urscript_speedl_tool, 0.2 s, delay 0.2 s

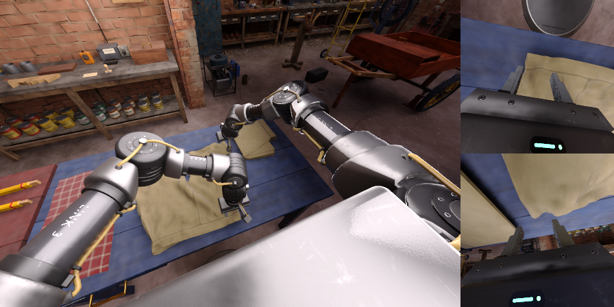R -35 648 629, -18 85 49, -94 0 -35, 58. L 14 661 216, 1 100 -4, -96 0 -29, 55. Base. Camera 1506, 0 78 63, 100 0 0

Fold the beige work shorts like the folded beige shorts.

speedl(in_tool([0.034, 0.000, 0.077, 0.00, 0.00, 0.00]), a=5) # right
rq_move(129) # right
speedl(in_tool([0.002, -0.002, 0.065, -0.03, -0.04, 0.00]), a=5) # left
rq_move(120) # left
set_base([0.000, 0.000, 0.00])
